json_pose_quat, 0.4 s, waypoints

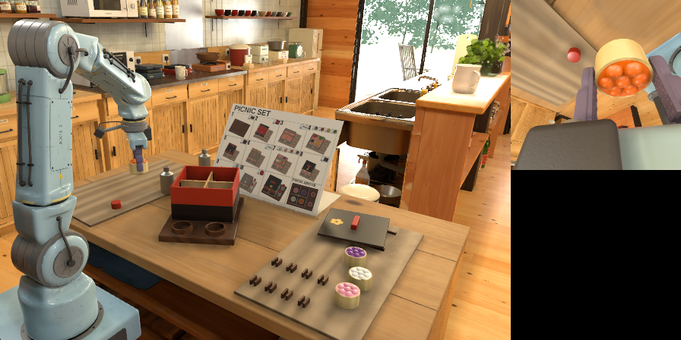R 403 126 173, -1 0 -100, -55 -84 0, 49. Base. Camera -310 -752 563, 78 52 -36, 56 -83 2
{"arm": {"position": [0.403, 0.126, 0.173], "rotation": [0.001, -0.958, 0.285, 0.003], "gripper": 0.049}, "base": [0.000, 0.000, 0.000]}

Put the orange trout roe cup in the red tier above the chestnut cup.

{"arm": {"position": [0.468, 0.009, 0.163], "rotation": [0.000, -0.992, 0.129, 0.001], "gripper": 0.047}}
